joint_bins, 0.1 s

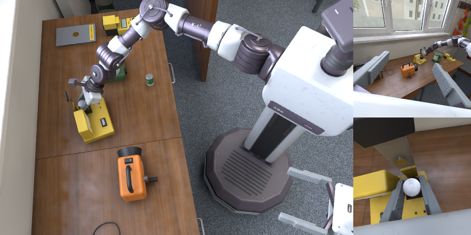R joints 104 91 -133 78 -26 -9 -69, 444 -737 76, 53 -34 -78, -55 -84 0, 32. L joints 62 52 -17 135 -52 14 -84, 418 56 492, 24 -96 -11, -96 -22 -19, 104. Torso joints 731. Camera 658 -75 1138, -35 -26 -90, -58 81 -1

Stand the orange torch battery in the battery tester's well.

128 128 128 128 127 128 128 102 128 128 128 128 128 128 128 255 128
